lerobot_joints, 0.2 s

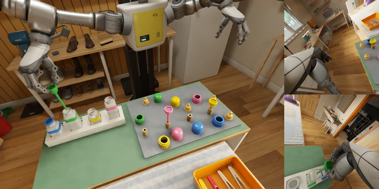R joints 91 112 -79 100 -103 82 -118, 495 -601 1119, 0 0 -100, 60 -80 0, 27, tips 15 29 134, 26 73 135, 7 70 135, -11 47 60. L joints 80 77 -57 143 72 -98 98, 530 241 1096, 0 0 -100, -96 -29 0, 104, tips 9 10 133, 25 -112 135, 7 -113 135, -11 -113 131. Torso joints 664. Base. Camera 1024 -445 1413, -70 26 -66, 42 90 -9
{"right_j1.pos": 91.3, "right_j2.pos": 111.7, "right_j3.pos": -79.3, "right_j4.pos": 99.9, "right_j5.pos": -103.3, "right_j6.pos": 81.7, "right_j7.pos": -118.1, "right_grip.pos": 26, "right_thumb_x.pos": 15.0, "right_thumb_y.pos": 28.5, "right_thumb_z.pos": 133.9, "right_index_x.pos": 26.0, "right_index_y.pos": 73.1, "right_index_z.pos": 135.3, "right_middle_x.pos": 7.3, "right_middle_y.pos": 70.0, "right_middle_z.pos": 135.4, "right_ring_x.pos": -10.9, "right_ring_y.pos": 46.9, "right_ring_z.pos": 60.3, "left_j1.pos": 79.6, "left_j2.pos": 77.4, "left_j3.pos": -56.6, "left_j4.pos": 143.0, "left_j5.pos": 71.7, "left_j6.pos": -98.0, "left_j7.pos": 98.1, "left_grip.pos": 100, "left_thumb_x.pos": 8.8, "left_thumb_y.pos": 9.9, "left_thumb_z.pos": 133.1, "left_index_x.pos": 24.9, "left_index_y.pos": -112.5, "left_index_z.pos": 134.8, "left_middle_x.pos": 6.5, "left_middle_y.pos": -112.6, "left_middle_z.pos": 135.3, "left_ring_x.pos": -11.4, "left_ring_y.pos": -113.3, "left_ring_z.pos": 131.3, "t1.pos": 664.5, "forward.pos": 0.0, "left.pos": 0.0, "turn_left.pos": 0.0}

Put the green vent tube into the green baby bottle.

{"right_j1.pos": 89.4, "right_j2.pos": 112.0, "right_j3.pos": -80.4, "right_j4.pos": 101.1, "right_j5.pos": -103.9, "right_j6.pos": 79.0, "right_j7.pos": -116.5, "right_grip.pos": 12, "right_thumb_x.pos": 13.0, "right_thumb_y.pos": 40.7, "right_thumb_z.pos": 130.7, "right_index_x.pos": 24.5, "right_index_y.pos": 65.7, "right_index_z.pos": 133.2, "right_middle_x.pos": 6.8, "right_middle_y.pos": 64.7, "right_middle_z.pos": 133.0, "right_ring_x.pos": -10.9, "right_ring_y.pos": 46.3, "right_ring_z.pos": 60.4, "left_j1.pos": 79.6, "left_j2.pos": 77.3, "left_j3.pos": -56.6, "left_j4.pos": 143.0, "left_j5.pos": 71.7, "left_j6.pos": -98.0, "left_j7.pos": 98.0, "left_grip.pos": 100, "left_thumb_x.pos": 8.8, "left_thumb_y.pos": 9.9, "left_thumb_z.pos": 133.1, "left_index_x.pos": 24.9, "left_index_y.pos": -112.5, "left_index_z.pos": 134.8, "left_middle_x.pos": 6.5, "left_middle_y.pos": -112.5, "left_middle_z.pos": 135.3, "left_ring_x.pos": -11.4, "left_ring_y.pos": -113.3, "left_ring_z.pos": 131.3, "t1.pos": 664.4, "forward.pos": 0.0, "left.pos": 0.1, "turn_left.pos": 0.0}
